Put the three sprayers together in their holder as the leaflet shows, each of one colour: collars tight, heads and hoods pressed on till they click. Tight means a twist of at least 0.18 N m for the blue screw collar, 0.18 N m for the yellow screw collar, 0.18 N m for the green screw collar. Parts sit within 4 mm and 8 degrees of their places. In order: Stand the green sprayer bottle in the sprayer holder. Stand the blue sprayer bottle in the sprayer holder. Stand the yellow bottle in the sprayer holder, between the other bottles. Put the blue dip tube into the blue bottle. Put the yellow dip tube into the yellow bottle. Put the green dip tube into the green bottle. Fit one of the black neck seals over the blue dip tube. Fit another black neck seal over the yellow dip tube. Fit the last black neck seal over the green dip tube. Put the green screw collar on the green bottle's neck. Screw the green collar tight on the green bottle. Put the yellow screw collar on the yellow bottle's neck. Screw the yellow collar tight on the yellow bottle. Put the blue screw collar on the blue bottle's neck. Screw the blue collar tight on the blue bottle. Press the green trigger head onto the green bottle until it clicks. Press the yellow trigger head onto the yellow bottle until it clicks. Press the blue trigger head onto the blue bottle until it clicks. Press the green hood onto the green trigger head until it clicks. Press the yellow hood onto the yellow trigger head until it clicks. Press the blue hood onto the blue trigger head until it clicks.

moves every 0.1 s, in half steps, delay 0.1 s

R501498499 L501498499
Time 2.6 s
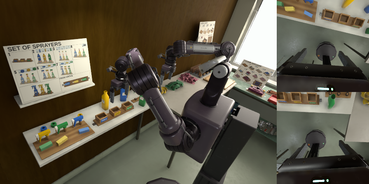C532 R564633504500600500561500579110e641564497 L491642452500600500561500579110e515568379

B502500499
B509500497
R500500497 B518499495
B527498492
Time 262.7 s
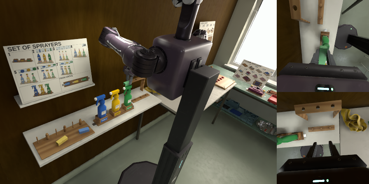C532 R547662568487598513571500570040e624563563 L502661533499600500571500429024e470562473

hold
hold
hold
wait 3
L498500496
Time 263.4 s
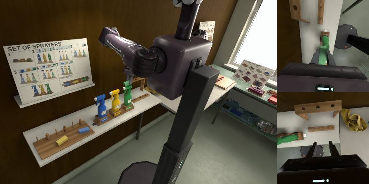C532 R547662567487598513571500570040e623563563 L502661533499600500571500429024e470562473

hold
hold
L500498494
hold
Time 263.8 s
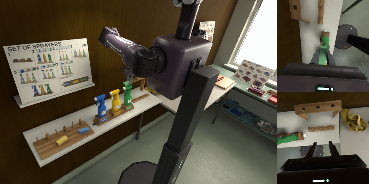C532 R547662567487598513571500570040e623563563 L502661532499600500571500429024e470562472

hold
L504498496
L507498493500500497500
L511500488
L509500487
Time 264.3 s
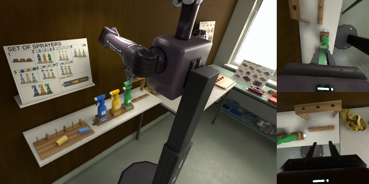C532 R547662567487598513571500570040e623563563 L503661532500600500571500429024e469562472

L508498488499500499500
L507498493
L505502494
L501506496
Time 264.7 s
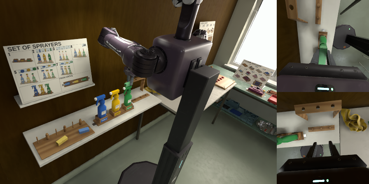C532 R547662567487598513571500570040e623563563 L505661530501600499571498429024e469562472

L498508496
L498510496
L500512497
L501514499
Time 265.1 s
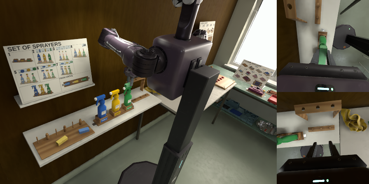C532 R547662567487598513571500570040e623563563 L504664530501600499571498429024e470564472

L501516496
L501516496
L500516497
L500516497
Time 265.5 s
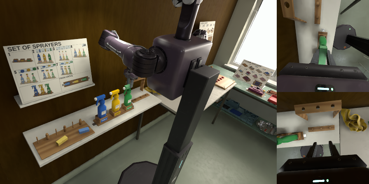C532 R547662567487598513571500570040e623563563 L505667530501600499571498429024e470566473

L500518494
L500522494
L500522494
L501524496
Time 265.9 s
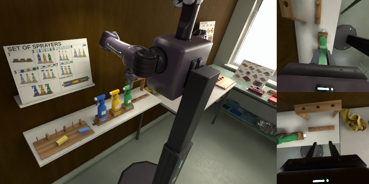C532 R547662567487598513571500570040e623563563 L505668530501600499571499429024e470567473

hold
L500524494
L500516494
L500506494
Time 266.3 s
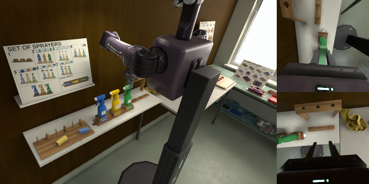C532 R547662567487598513571500570040e623563563 L505668530501600499571499429024e471567473

L500498494
L501490493e497490500
L501488493e501486501
L500488494e501492501
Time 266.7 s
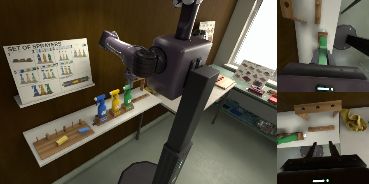C532 R547662568487598513571500570040e624563563 L505667530501600499571498429024e470565473

L501492496
hold
hold
hold
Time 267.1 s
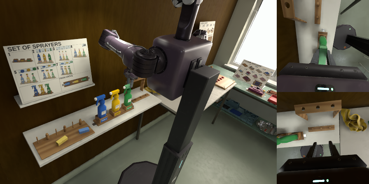C532 R547662567487598513571500570040e624563563 L505666530501600499571499429024e470565473

L500504497
L501508496
L500506494
L498504496501500499516
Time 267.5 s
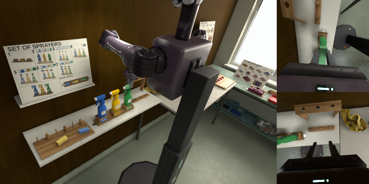C532 R547662567487598513571500570040e624563563 L505667530501600499571499429024e470565473

hold
hold
hold
hold
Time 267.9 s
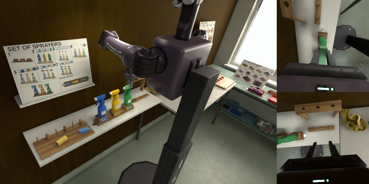C532 R547662567487598513571500570040e624563563 L504668530502600499571498429024e470566473

hold
hold
hold
L501496496
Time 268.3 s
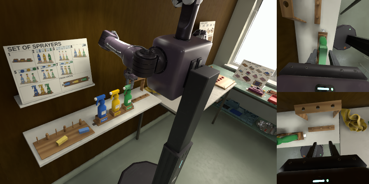C532 R547662567487598513571500570040e624563563 L504668530502600499571498429040e470566473

L501484496
L498470493
L493458475
L486454450501498499500
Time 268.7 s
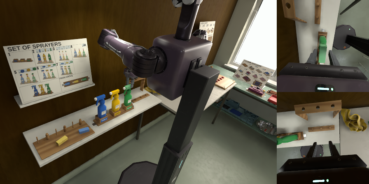C532 R547662568487598513571500570040e624563563 L504662528502600499571498429040e467563470

L474466425503496497500
L466484407503494497503e437486429
L460498401503494497500e441490422
L457508402503494497500
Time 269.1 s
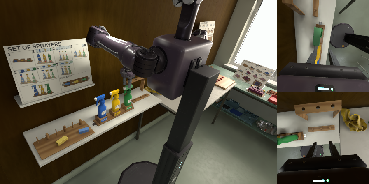C532 R547662567487598513571500570040e623563563 L497658510504600502573499432040e454559454

L454518404501494499500
L454520407501496499500
L452524407501496499500
L449526410503496497500e473506399
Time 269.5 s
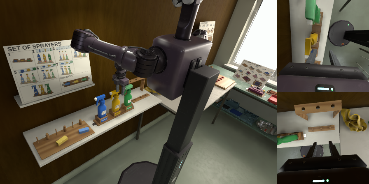C532 R547662567487598513571500570040e624563563 L485663487505600504576499435043e444561433

L445528412503496497500e481508396
L443530414503496500500e488510394
L441532416503496500500e496524391
L438532419501496499500e506530386
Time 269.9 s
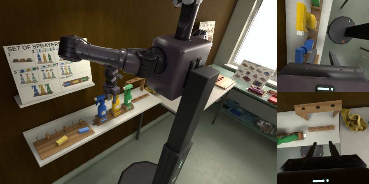C532 R547662567487598513571500570040e624563563 L474669471506600506578499437043e441564409

L437536421501496499500e516534387
L437536424501496499500e524530400
L433536425503496500500e528516415
L431538430503496500500e526508432
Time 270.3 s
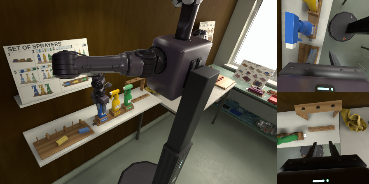C532 R547662567487598513571500570040e624563563 L458678453507599508580499440043e446570386

L432540432501496499500e526512445
L430542437503496497500
L425542440504496498500
L424542444503496500500
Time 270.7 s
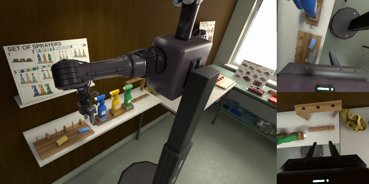C532 R547662567487598513571500570040e623563563 L442688439509599511582499442043e451572376

L422546449503494500500
L423548454503494500500
L420550460503494500500
L419552470503496500500
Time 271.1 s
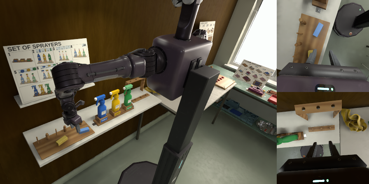C532 R547662567487598513571500570040e623563563 L424699429509599513584499446043e450574378

L423556484503496500500
L433554496503496500500
L452542505
L473526508
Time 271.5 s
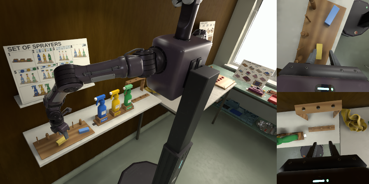C532 R547662567487598513571500570040e623563563 L411710429510598515585499447043e446582390

L490510505
L500500500
hold
hold
